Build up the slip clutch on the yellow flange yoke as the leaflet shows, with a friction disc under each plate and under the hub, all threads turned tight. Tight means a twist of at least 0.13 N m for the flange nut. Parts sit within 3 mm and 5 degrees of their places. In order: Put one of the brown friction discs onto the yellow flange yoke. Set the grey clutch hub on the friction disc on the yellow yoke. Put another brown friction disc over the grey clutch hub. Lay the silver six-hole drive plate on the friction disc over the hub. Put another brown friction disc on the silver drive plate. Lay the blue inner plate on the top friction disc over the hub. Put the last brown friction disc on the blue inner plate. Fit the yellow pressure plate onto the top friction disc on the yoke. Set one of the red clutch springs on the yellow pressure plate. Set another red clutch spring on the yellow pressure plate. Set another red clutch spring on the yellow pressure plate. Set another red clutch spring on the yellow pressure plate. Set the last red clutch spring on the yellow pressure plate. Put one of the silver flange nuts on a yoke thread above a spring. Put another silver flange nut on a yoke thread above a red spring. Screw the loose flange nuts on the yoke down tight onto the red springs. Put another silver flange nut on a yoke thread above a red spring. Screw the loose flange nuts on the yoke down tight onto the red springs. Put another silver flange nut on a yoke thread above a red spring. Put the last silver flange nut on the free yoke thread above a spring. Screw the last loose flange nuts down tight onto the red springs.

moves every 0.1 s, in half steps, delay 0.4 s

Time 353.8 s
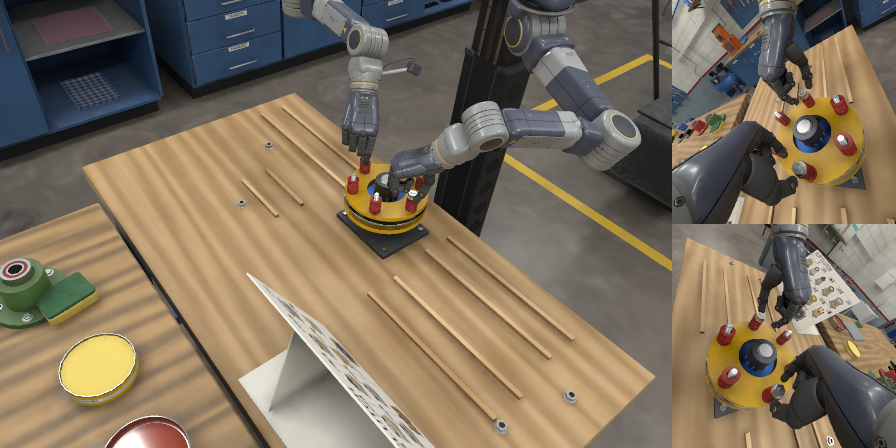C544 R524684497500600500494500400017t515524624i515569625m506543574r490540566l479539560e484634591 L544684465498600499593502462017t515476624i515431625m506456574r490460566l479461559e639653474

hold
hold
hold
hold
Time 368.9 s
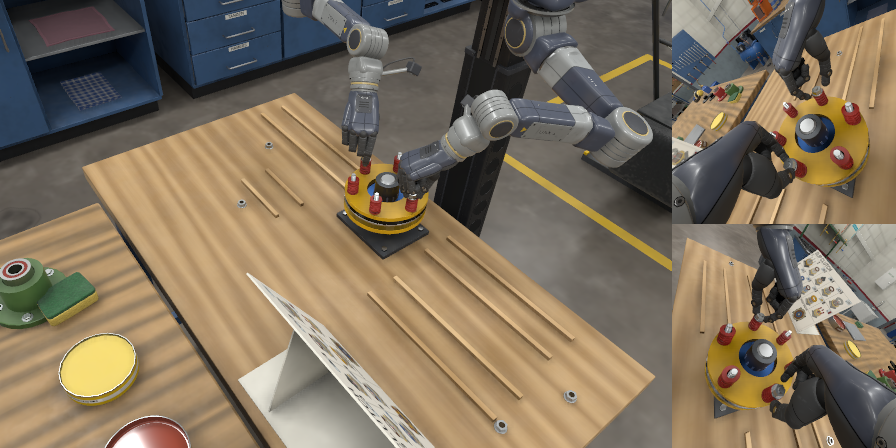C544 R524684497500600500494500400017t515524624i515569625m506543574r490540566l479539560e484634591 L548684466500600500600500493002t516464623i516439625m507456564r490459557l479460552e646654478

L500498502500530500500
L498498504500530500500
L498498504500530500500t499466482
L500498504500526500500
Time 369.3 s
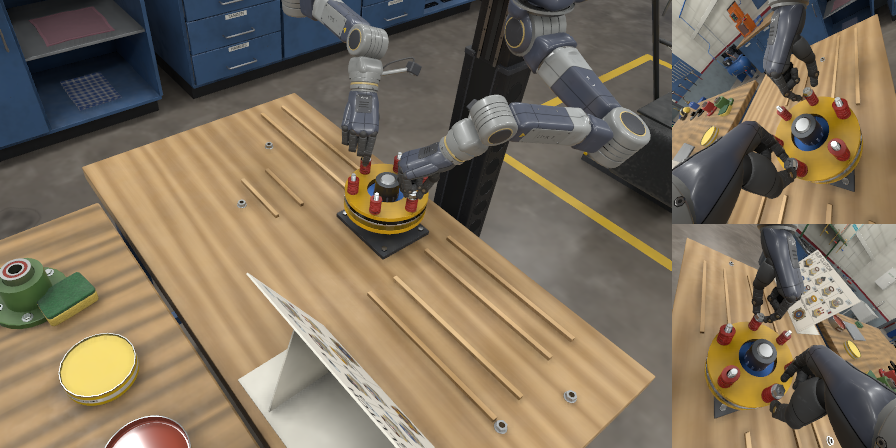C544 R524684497500600500494500400017t515524624i515569625m506543574r490540566l479539560e484634591 L548684466500600500597500475002t518464624i516439625m506455563r490458556l478459551e644653477

L500498504500516498500
Lt496465481
L500498506500502500500
hold
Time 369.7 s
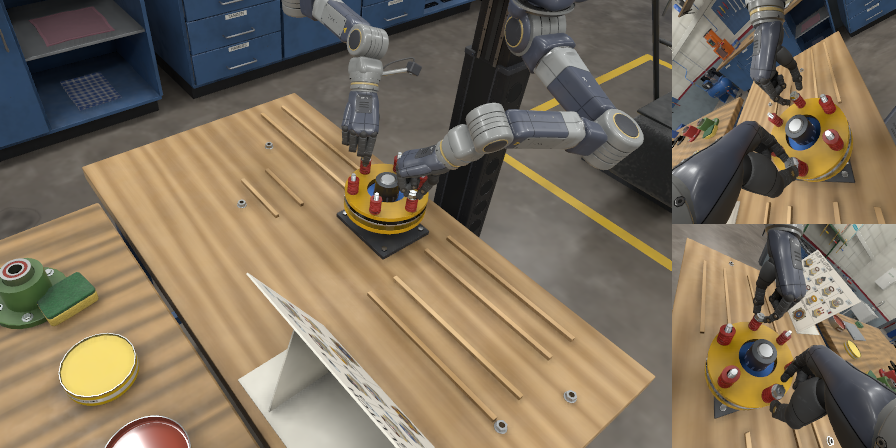C544 R524684497500600500494500400017t515524624i515569625m506543574r490540566l479539560e484634591 L547684466499600500589501454002t522464624i516440625m506455563r490457556l478458551e640653475

Lt494465481
hold
hold
hold
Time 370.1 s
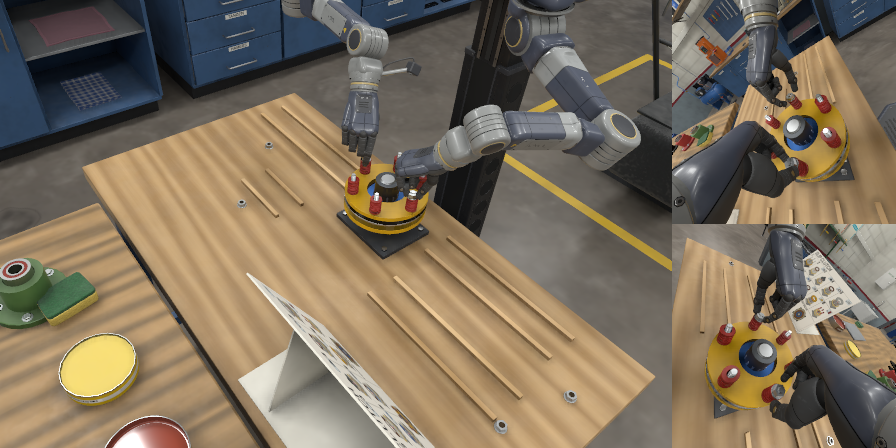C544 R524684497500600500494500400017t515524624i515569625m506543574r490540566l479539560e483634591 L547684466500600500587500450002t522464623i516440625m506455563r490457556l478458551e638652474

hold
Lt493465482i507536480
hold
hold
